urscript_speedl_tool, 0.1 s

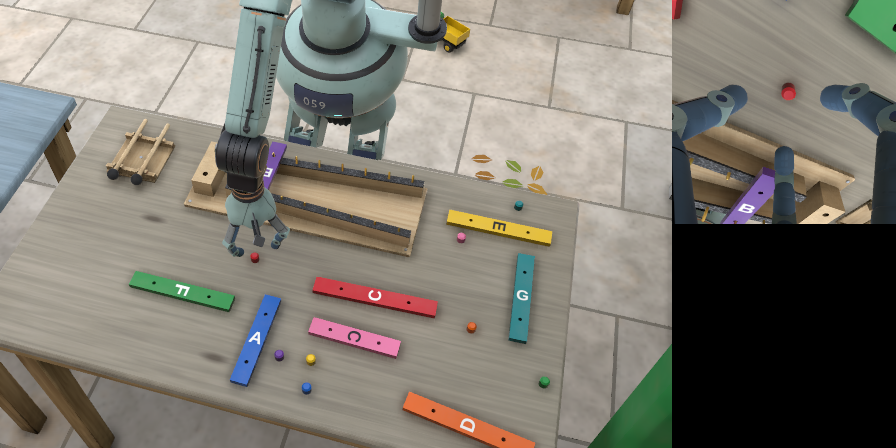R -158 1152 826, 0 100 1, -96 -1 27, 64, tips 0 -40 146, 34 20 146, -34 20 146. Base. Camera 1235, 0 80 60, 100 0 0

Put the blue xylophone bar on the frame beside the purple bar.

speedl(in_tool([0.246, -0.065, 0.016, 0.00, 0.00, 0.00]), a=5)
rq_move(140)
set_thumb([0.000, 0.000, 0.000])
set_index([0.000, 0.000, 0.000])
set_middle([0.000, 0.000, 0.000])
set_base([0.000, 0.000, 0.00])
